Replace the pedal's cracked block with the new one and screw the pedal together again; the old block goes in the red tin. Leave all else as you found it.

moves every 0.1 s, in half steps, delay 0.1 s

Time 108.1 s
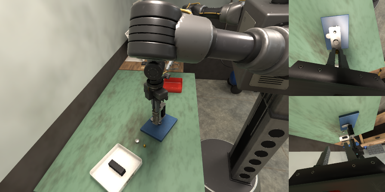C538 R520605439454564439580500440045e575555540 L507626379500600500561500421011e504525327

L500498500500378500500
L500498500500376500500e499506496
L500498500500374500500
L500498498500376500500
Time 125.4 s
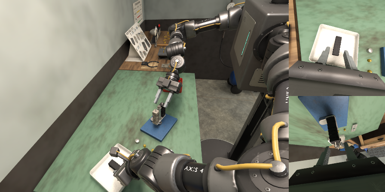C538 R512626386454564439580500440045e548573492 L467648324448576538560500580045e542556265

R487520481
R482526476
R481530472e497516469
R481528472e497514469
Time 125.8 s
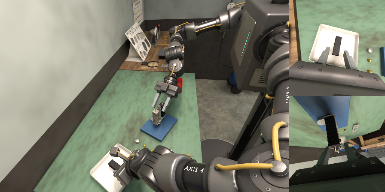C538 R509630382454564439580500440045e548576489 L467648324448576538560500580045e542556265

R485520481e498508477
R492510490
R496504497
hold
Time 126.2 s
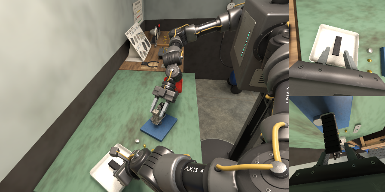C538 R506634379454564439580500440045e548578484 L467648323448576538560500580045e542556265

R502500500
R502500500500500502460
R502500500500500502460
R500500500500500500460
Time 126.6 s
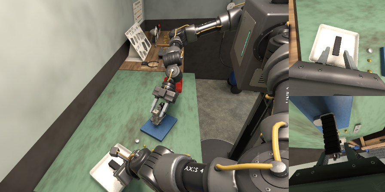C538 R506634379454564439580500440045e548578484 L467648324448576538560500580045e542556265

R500498500
R500498500500500500470
hold
hold
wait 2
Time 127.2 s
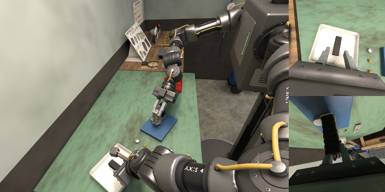C538 R506634378454564439580500440023e548578484 L467648324448576538560500580045e542556265

hold
R500488500
R500474500
R502450500
R502430500
R500414500e485438503
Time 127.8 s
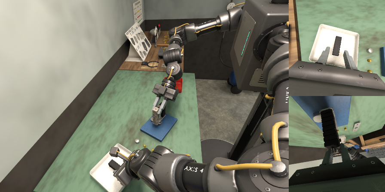C538 R506629378454564439580500440023e547575484 L467648324448576538560500580045e542556265

R502406502e484422497
R508412512505504495500e487420494
R519428528512510490500e489418492
R544460563524522478500e491402484
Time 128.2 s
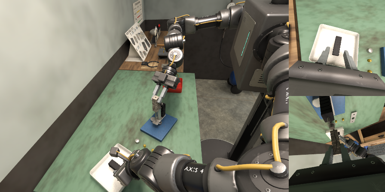C538 R507611379454565440579500439023e544562484 L467649323448576539560500580045e542556265

R562492594537534466500e493398470
R565514615542542457500e501388474
R559526624541544452500e509380481
R549542635537546450500e513408498
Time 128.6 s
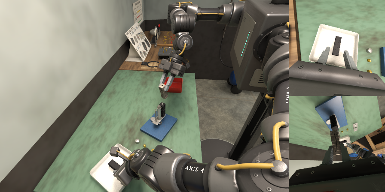C538 R517607395459584464566499424023e543542481 L467648324448576538560500580045e542556265

R540550641534544447500e513444519
R534554640528544444500e511468528
R534554640523544441500e509490538
R537552635519544440500e506510544
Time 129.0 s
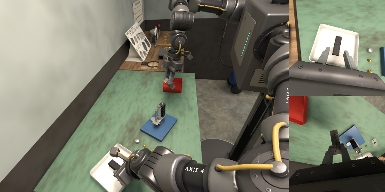C538 R526616422486599494539500408023e545528483 L467648324448576538560500580045e542556265

R540550631515544440500e506520546
R538548629509542441500e506534548
R536546626505542440500e505550552
R535548622500542441500e502548533
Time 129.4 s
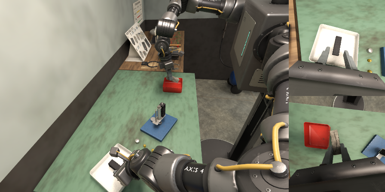C538 R533626448527596502510500400023e547532492 L467648323448576538560500580045e542556265

R531548611498538445500e497550516
R522550583497528461500e496554501
R516556549496518475500
R508548522500508488500
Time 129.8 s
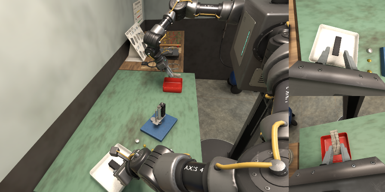C538 R539636470559580489483499402023e547543497 L467648324448576538560500580045e542556265

R505538507
R500520500
hold
hold
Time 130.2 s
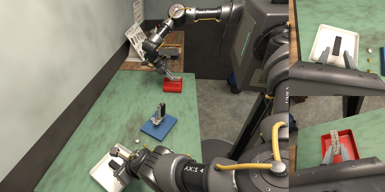C538 R541644473563576487479500402023e546550495 L467648324448576538560500580045e542556265

hold
R500508502
R498520502
R498538502
R495552503
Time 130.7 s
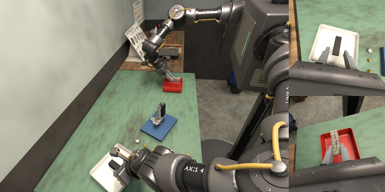C538 R540646473563577487479500402023e546552494 L467648324448576538560500580045e542556265

R498554502
R500548500
R500536500
R500522502
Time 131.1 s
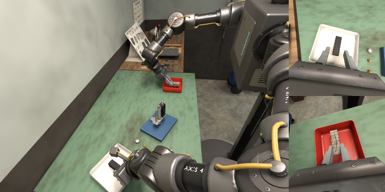C538 R540656474563576487479500402023e545561490 L467648324448576538560500580045e542556265

hold
R500504500
hold
hold
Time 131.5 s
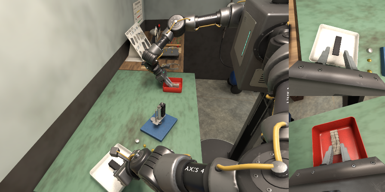C538 R540658474563576487479500402023e545563489 L467648323448576538560500580045e542556265

R500500502
hold
hold
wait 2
R500500500
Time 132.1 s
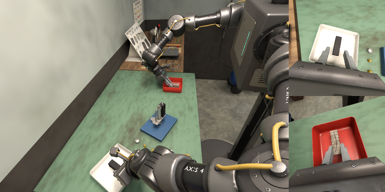C538 R540658474563577487479500402023e545563489 L467648324448576538560500580045e542556265

hold
hold
R500500500500500500513
hold
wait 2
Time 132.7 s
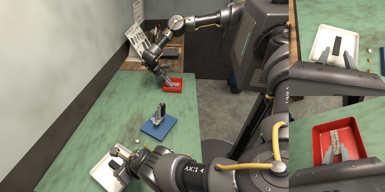C538 R540658474563577487479500402030e545563489 L467648324448576538560500580045e542556265

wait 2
R500498500
R498488500
R496472501
R491444503
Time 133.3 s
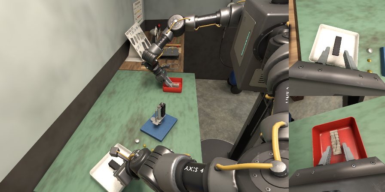C538 R539658474563577487479500402036e545562489 L467648324448576538560500580045e542556265

R487420504
R481398503
R481390503e498404498
R481386505e502400488
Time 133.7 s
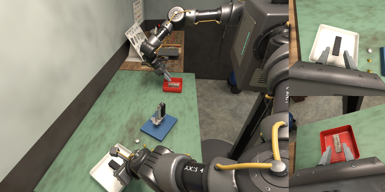C538 R537643474563577487479500402036e545551491 L467648324448576538560500580045e542556265

R481392505e505408483
R485420503e505434481
R491448503e505454483
R495476503
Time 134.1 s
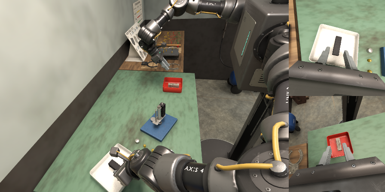C538 R533622475562577487479500402036e546533488 L467648323448576538560500580045e542556265

hold
R500500500
hold
hold
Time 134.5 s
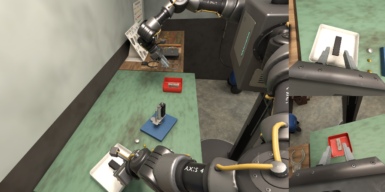C538 R532619475563577487479500402036e546530487 L467648324448576538560500580045e542556265

L500506502
L495516505
L490532508
L488544512500502500500
L488544510
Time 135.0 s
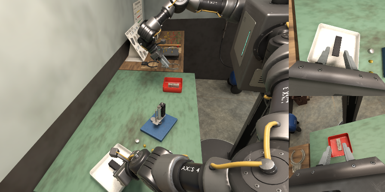C538 R532619475563577487479500402036e546530487 L466652324448576538560500580045e540558267

L493532505
L498518502
hold
hold
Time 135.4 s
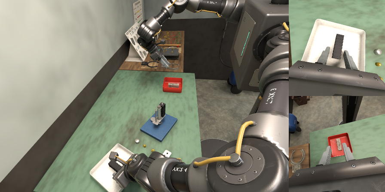C538 R532619475563577487479500402036e546530487 L465659326449576539561500580045e536561270

L500498500500500500460
L500498500500500500460
L500500500500500500460
hold
hold
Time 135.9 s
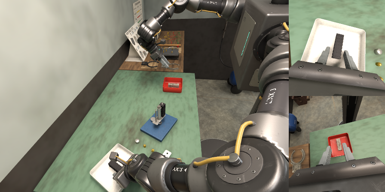C538 R532619475563577487479500402036e546530487 L465659326449576539561500580045e536561270

L500498500500500500460
hold
hold
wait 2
L502488500
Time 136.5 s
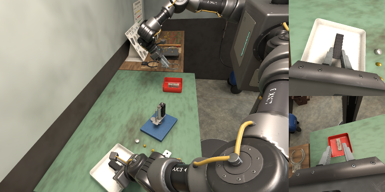C538 R532619475563577487479500402036e546530487 L465659326449576539561500580023e536561271

L502474500498496498500
L502450498492484486500
L505430497485470473500
L509420497479458460500
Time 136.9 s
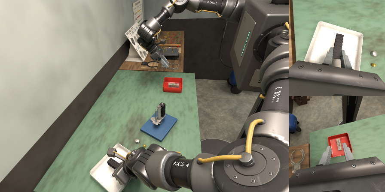C538 R532619475563577487479500402036e546530487 L465652325451580533555499584023e537558269

Re500500500 L516420503476450451500e436440552
Re500498500 L525426517479446447500e419436577
L537432531483444446500
L548440547488442443500
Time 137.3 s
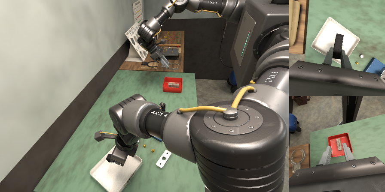C538 R532619475563577487479500402036e546530486 L469637327473596508523498597023e527548277

L555446558494444442500e432454596
L559446567500444441500e445446592
L560444572506444442500e462440578
L558444575514444444500e475456559
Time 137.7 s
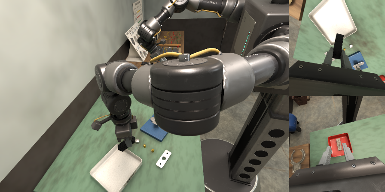C538 R532619475563577487479500402036e546530486 L480626339510599503484499599023e514538295

L555442577520444445500e488474532
L553442577524444447500e499492504
L553442580529444450500e507516481
L550444582532446455500e519540451
